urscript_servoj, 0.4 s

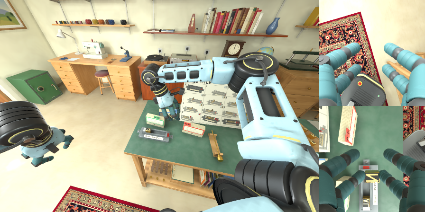R joints 120 45 -118 101 -71 109 89, 415 -277 219, -30 -36 -88, -77 64 0, 32, tips 19 -24 131, 19 24 131, -19 17 131, -19 -18 131. L joints 104 48 -94 121 -106 98 14, 477 197 220, 39 26 -88, 55 -84 0, 32, tips 19 24 131, 19 -24 131, -19 -24 131, -19 24 131. Torso joints 666. Base. Head -29 40. Camera 131 -39 580, 67 -37 -64, -48 -88 0
servoj([2.1004, 0.7798, -2.0611, 1.7628, -1.2349, 1.8972, 1.5614]) # right
rq_move(181) # right
set_thumb([0.019, -0.024, 0.131]) # right
set_index([0.019, 0.024, 0.131]) # right
set_middle([-0.019, 0.017, 0.131]) # right
set_ring([-0.019, -0.018, 0.131]) # right
servoj([1.8225, 0.8351, -1.6429, 2.1102, -1.8447, 1.7136, 0.2431]) # left
rq_move(182) # left
set_thumb([0.019, 0.024, 0.131]) # left
set_index([0.019, -0.024, 0.131]) # left
set_middle([-0.019, -0.024, 0.131]) # left
set_ring([-0.019, 0.024, 0.131]) # left
set_torso([0.666])
set_base([0.000, 0.000, 0.0000])
set_head([-0.4977, 0.6945])

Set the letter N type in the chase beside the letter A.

servoj([2.0975, 0.7742, -2.0606, 1.7558, -1.2343, 1.8968, 1.5595]) # right
set_thumb([0.019, -0.025, 0.131]) # right
set_index([0.019, 0.024, 0.130]) # right
set_middle([-0.019, 0.003, 0.126]) # right
set_ring([-0.019, -0.003, 0.126]) # right
servoj([1.8207, 0.8357, -1.6444, 2.1059, -1.8467, 1.7106, 0.2389]) # left
rq_move(183) # left
set_base([0.000, 0.001, 0.0004])
